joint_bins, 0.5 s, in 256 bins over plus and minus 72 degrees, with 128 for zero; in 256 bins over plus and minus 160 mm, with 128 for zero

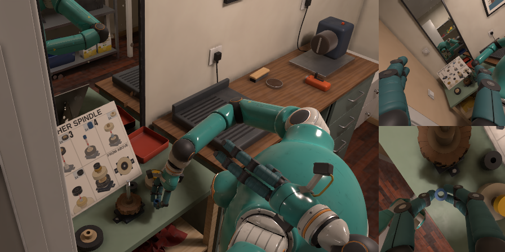R joints 63 44 -68 116 53 -77 130, 415 -53 43, 27 20 -94, 69 -72 4, 14, tips 0 -20 145, 12 11 146, -12 12 146. L joints 5 97 128 132 -48 92 -69, 51 248 616, 86 -51 -1, -41 -68 -61, 126, tips 0 75 145, 12 -74 147, -12 -74 147. Torso joints 486. Base. Camera -81 789 1085, 34 -73 -59, -88 -46 6

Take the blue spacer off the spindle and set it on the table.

125 126 126 125 124 130 127 1 128 128 128 128 128 128 128 127 128 128 128 128 128 128 128 128 255 128 128 128 128 128 128 128 128 128 128 128 128 128
